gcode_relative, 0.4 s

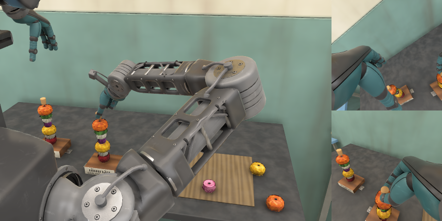R 560 -2 214, -8 49 -87, 98 18 1, 6, tips 14 31 124, 15 61 126, 7 44 67, -10 41 59. L 545 148 414, 0 0 -100, -100 0 0, 96, tips 15 12 123, 21 -106 124, 4 -106 125, -13 -107 122. Base. Camera -303 -411 681, 88 19 -44, 21 -98 -1

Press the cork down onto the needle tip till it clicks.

T1 G91 G1 X0.2 Y-2.5 Z-0.3 A0.0 B0.0 C0.0 S18.4
T1 M100 (thumb) -1.2 -14.1 -0.3
T1 M100 (index) -2.1 17.5 0.4
T1 M100 (middle) 0.1 0.0 3.0
T1 M100 (ring) 0.0 -0.6 2.3
